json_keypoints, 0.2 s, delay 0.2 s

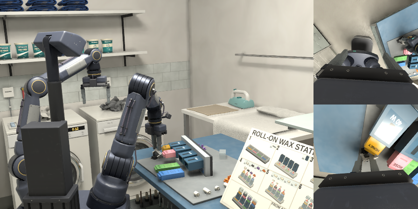R 377 -343 64, 0 -3 -100, -68 -73 2, 22. L 373 -54 311, 0 0 -100, 0 -100 0, 110. Base. Camera -1294 -471 622, 98 7 -20, 6 -100 -4
{"right": {"points": [377.5, -339.8, 184.3, 391.8, -327.7, 63.9, 363.1, -358.6, 64.8]}, "left": {"points": [373.3, -54.6, 431.4, 373.1, -119.4, 311.3, 373.1, 10.6, 311.5]}, "base": [0.0, 0.0, 0.000]}

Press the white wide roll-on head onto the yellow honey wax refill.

{"right": {"points": [376.1, -340.0, 178.2, 395.1, -322.8, 57.6, 356.9, -363.9, 58.8]}, "left": {"points": [373.5, -54.8, 431.3, 373.4, -119.7, 311.3, 373.4, 10.3, 311.4]}}
